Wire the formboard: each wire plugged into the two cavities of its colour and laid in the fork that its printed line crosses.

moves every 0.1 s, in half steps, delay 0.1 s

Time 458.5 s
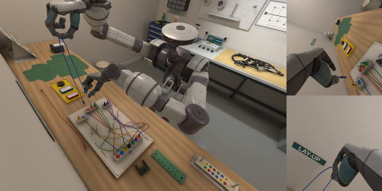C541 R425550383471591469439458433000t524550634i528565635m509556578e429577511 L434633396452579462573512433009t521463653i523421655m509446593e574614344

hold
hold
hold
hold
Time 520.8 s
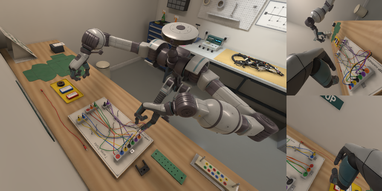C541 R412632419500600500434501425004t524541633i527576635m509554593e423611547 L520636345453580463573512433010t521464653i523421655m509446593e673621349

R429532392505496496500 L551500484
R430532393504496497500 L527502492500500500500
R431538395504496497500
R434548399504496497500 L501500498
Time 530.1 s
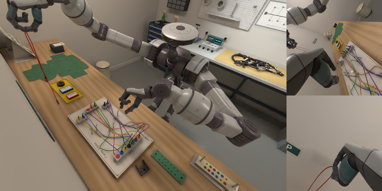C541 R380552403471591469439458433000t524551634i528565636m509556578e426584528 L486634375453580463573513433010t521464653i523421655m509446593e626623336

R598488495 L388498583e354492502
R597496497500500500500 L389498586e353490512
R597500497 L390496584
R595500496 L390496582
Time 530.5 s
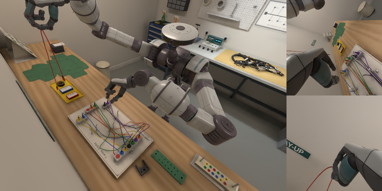C541 R400550402471590469439457434000t524551634i528565636m509556578e426581528 L463634392453580463573512432010t521464653i523421655m509446593e595621338

R591502494 L400498573
R584500495 L412498564e396490533
R573500496 L430500551
R558498497 L447500540
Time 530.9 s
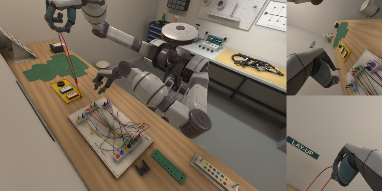C541 R419550401471590469439457433000t524551634i528565636m509556578e427579527 L443633407453580463573512432010t521464653i523421655m509446593e573619345

R541500499 L464500526
R526498498 L476500515
R513500498 L487500507
hold
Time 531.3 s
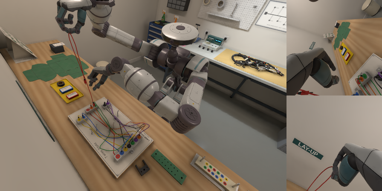C541 R426550400471591469439458433000t524551634i528565636m509556578e428578525 L436633413452580463573512432010t521464653i523421655m509446593e566619348

hold
hold
hold
hold
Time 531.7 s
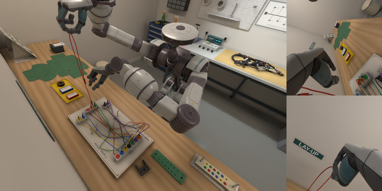C541 R427550400471591469439458433000t524551634i528565636m509556578e428578525 L435633413452580463573512432010t521464653i523421655m509446593e566619348

hold
hold
hold
hold
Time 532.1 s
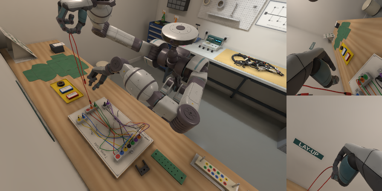C541 R427550400471591469439458433000t524551634i528565636m509556578e428578525 L435633413452580463573512432010t521464653i523421655m509446593e566619348

hold
hold
hold
hold
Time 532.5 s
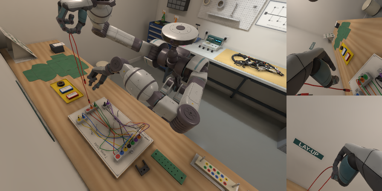C541 R427550400471591469439458433000t524551634i528565636m509556578e428578525 L435633413452580463573512432010t521464653i523421655m509446593e566619348

hold
hold
hold
hold
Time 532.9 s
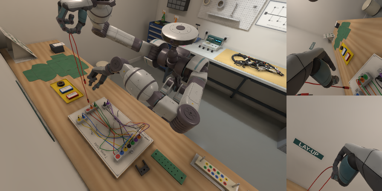C541 R427550400471591469439458433000t524551634i528565636m509556578e428578525 L436633413452580463573512432010t521464653i523421655m509446593e566619348

hold
hold
hold
hold
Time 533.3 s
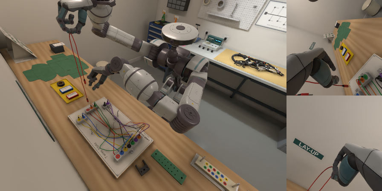C541 R427550400471591469439458433000t524551634i528565636m509556578e428578525 L436633413452580463573512432010t521464653i523421655m509446593e566619348

hold
hold
hold
hold
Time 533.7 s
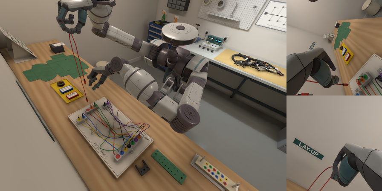C541 R427550400471591469439458433000t524551634i528565636m509556578e428578525 L436633413452580463573512432010t521464653i523421655m509446593e566619348

hold
hold
hold
hold
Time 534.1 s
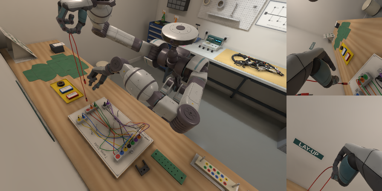C541 R427550400471591469439458433000t524551634i528565636m509556578e428578525 L436633413452580463573512432010t521464653i523421655m509446593e566619348

hold
hold
hold
hold
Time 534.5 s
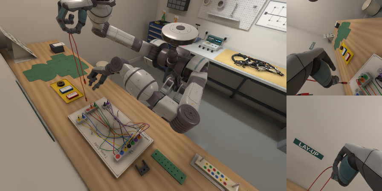C541 R427550400471591469439458433000t524551634i528565636m509556578e428578525 L435633413452580463573512432010t521464653i523421655m509446593e566619348

hold
hold
hold
hold
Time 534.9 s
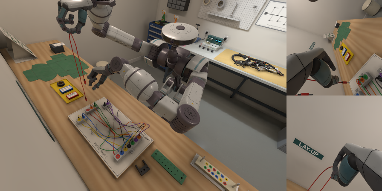C541 R427550400471591469439458433000t524551634i528565636m509556578e428578525 L435633413452580463573512432010t521464653i523421655m509446593e566619348

hold
hold
L497514494
L491530486
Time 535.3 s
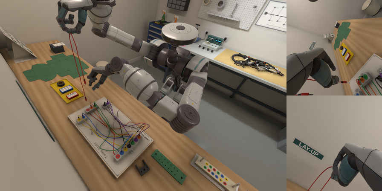C541 R427550400471591469439458433000t524551634i528565636m509556578e428578525 L435633413452580463573512432010t521464653i523421655m509446593e567620348

R500500500 L480556474
L471570464e502536501
L467564460e502530501
L470540463
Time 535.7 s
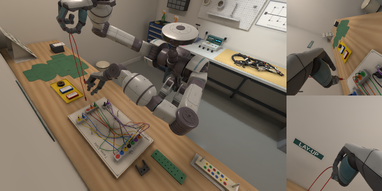C541 R427550400471591469439458433000t524551634i528565636m509556578e428578525 L431645407452580463573512432010t521464653i523421655m509446593e567626348

L477518474
L486504484
L490498490
L492498494t500498500i500501500
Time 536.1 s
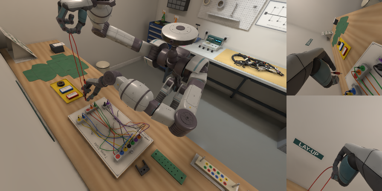C541 R427550400471591469439458433000t524551634i528565636m509556578e428578525 L427648402452580463573512432010t521464653i523421655m509446593e567628348

L496500495t500495500i500504500
L497500496t500495500
L499500497t500496500i501505500
Lt500496499i500504499
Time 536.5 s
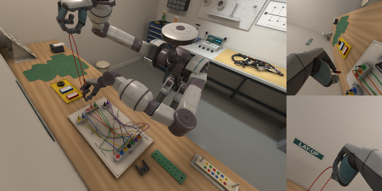C541 R427550400471591469439458433000t524551634i528565636m509556578e428578525 L426648401452580463573512432004t521459653i524424655m509446593e566628348

Lt500499500i500501500
L498500499t500497500i500503500
Lt500497501
L500500500t500496500i501504500
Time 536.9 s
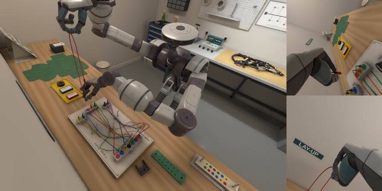C541 R427550400471591469439458433000t524551634i528565636m509556578e428578525 L426648401452580463573512432000t521456653i524427655m509446593e566628348

Lt500495500i501504500
Lt500494499i500503500
Lt500494498i500505498m500500499
Lt501487496i502512496m500500496
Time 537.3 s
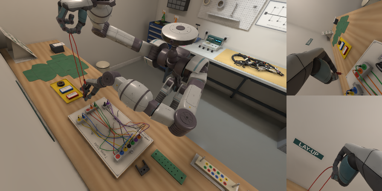C541 R427550400471591469439458433000t524551634i528565636m509556578e428578525 L426648401452580463573512432000t521453654i524429655m509446593e566628348

Lt502483494i503517494
Lm500500496
Lm500500496
Lm500500496
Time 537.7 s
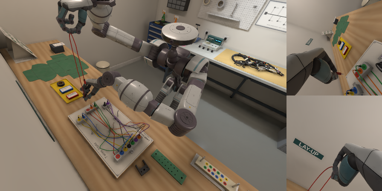C541 R427550400471591469439458433000t524551634i528565636m509556578e428578525 L426648401452580463573512432000t521452653i525431655m509445588e566628348

Lm500500496
hold
R500514500 L501510503502500501500m500500496
R501538503 L503528506503500504500
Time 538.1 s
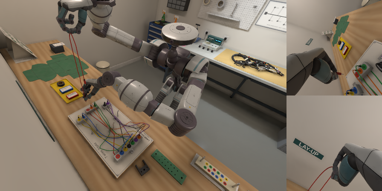C541 R427550400471591469439458433000t524551634i528565636m509556578e428578526 L426648401452580463573512432000t521452653i525431655m509445583e566628348

R501568503e490530527 L505552507503500506500m500500496
R498592504 L503568506503500506500
R499594502 L502568505503500504500e512546502
R501574503 L501554503e508530502
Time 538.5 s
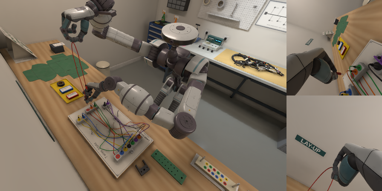C541 R427565401471591469439458433000t524551634i528565636m509556578e425586531 L426659402449579465572516433000t521452653i525431655m509445579e569638348

R501544503 L500532500e506516501
R502520501
L500502500
hold
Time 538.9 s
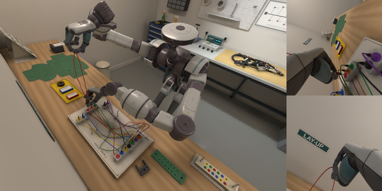C541 R427573401471591469439458433000t524551634i528565636m509556578e425589533 L426665402449579465572517433000t521452653i525431655m509445579e570640348

hold
hold
hold
hold
